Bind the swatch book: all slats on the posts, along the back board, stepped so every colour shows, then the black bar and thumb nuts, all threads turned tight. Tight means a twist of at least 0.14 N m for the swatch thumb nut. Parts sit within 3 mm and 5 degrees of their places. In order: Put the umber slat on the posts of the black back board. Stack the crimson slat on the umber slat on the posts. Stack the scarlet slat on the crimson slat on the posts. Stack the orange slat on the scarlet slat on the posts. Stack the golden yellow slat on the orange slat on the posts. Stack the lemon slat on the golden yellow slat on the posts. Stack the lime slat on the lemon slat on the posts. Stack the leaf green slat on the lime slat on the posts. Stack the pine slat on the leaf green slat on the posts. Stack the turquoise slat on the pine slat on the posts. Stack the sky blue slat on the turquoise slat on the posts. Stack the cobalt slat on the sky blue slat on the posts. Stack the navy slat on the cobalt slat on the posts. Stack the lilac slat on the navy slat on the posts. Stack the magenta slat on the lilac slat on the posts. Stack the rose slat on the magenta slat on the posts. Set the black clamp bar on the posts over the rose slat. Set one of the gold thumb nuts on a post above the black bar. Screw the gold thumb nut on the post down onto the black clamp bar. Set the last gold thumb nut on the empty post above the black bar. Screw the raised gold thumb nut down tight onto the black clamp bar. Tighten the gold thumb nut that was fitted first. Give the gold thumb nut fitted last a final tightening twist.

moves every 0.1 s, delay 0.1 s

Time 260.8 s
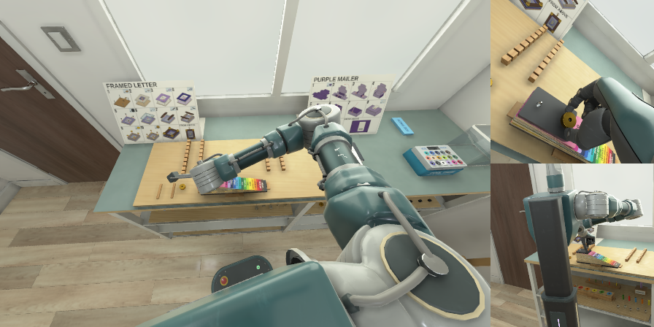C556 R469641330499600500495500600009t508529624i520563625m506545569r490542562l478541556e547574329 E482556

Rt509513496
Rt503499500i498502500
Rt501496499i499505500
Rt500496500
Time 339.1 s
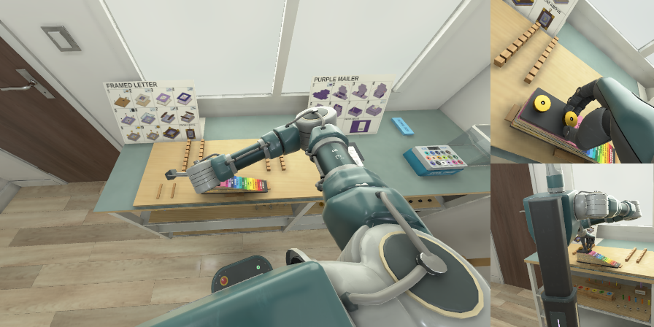C556 R469641330499600500503500600017t511531623i524562625m506565625r490543556l478542551e546575329 E482556

R500500499500499500500
Rt511520493
hold
hold
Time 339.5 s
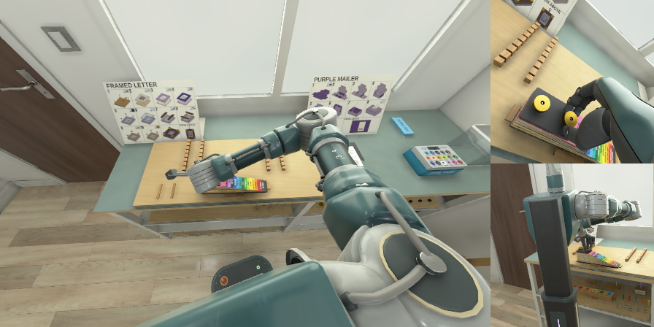C556 R469641330499600500503500600017t512531624i524563625m506565624r490543556l478542551e546576329 E482556

R499499499
R499499499500500500500
R499499499500498500500t511520493i497490497
R499499499500495500500
R499499499500492500500
R499499500500490500500t507514496i499493498m500494498
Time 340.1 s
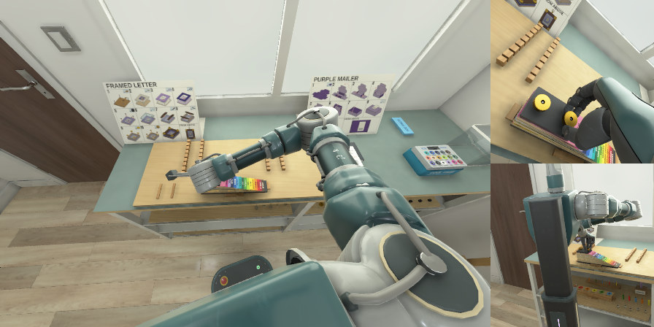C556 R469641330499600500498500600017t513531624i524563625m505564624r490543556l478542551e546575329 E482556

R499499500500490500500t501503499i500498499m500499499
R498499500500491500500t499500500i500501500m500501500
R498500499t499499500i500502500m500502500
R499500499501498500500t500499499i500502500m500503500
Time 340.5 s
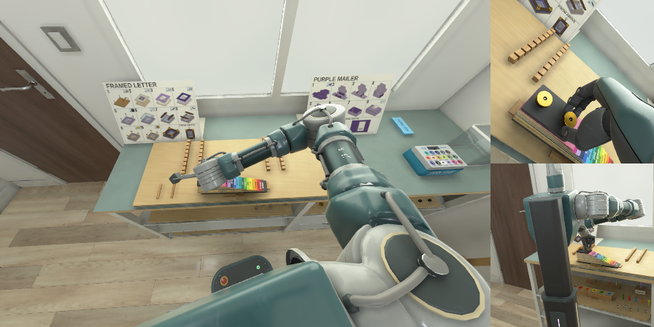C556 R468641331499600500484500599020t513529624i524563625m505564624r490543556l478542551e550573329 E482556

R499500499500498500500t500499499i500503500m500503500
R500500499500498500500t501494500i500507501m500507501r500499502l500499501
R500499499500498500500t502493500i500507500r500500504l501497503
R500497498500498500500i500505500m501503501r500499504l501498505e501494501
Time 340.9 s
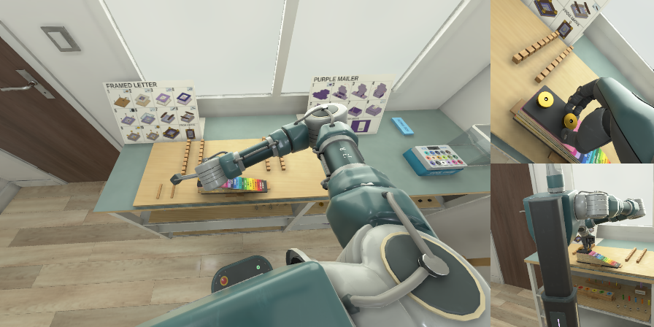C556 R468641331499600500480500598028t513525624i524568625m505569624r490543556l478541551e551573329 E482556

R500492498500497500500t501499500m501501500r500497504
R501485497500497500500r500497504l500500502
R504476494500500500500t501501501r500498503l500500502
R508469491500505499500r500500502
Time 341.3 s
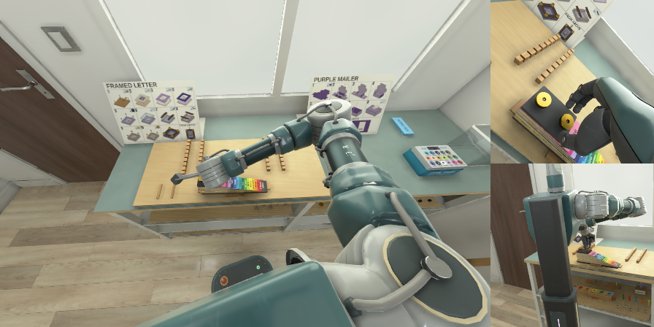C556 R469638330499600500477500597037t514520624i524572625m506572625r490540562l479539556e552570329 E482556

R511463488500510499500r500500502l500500502e501485503
R512462487500512500500e499483503
R510468489500510500500r500500502l501500502
R507478492500507499500r500501501
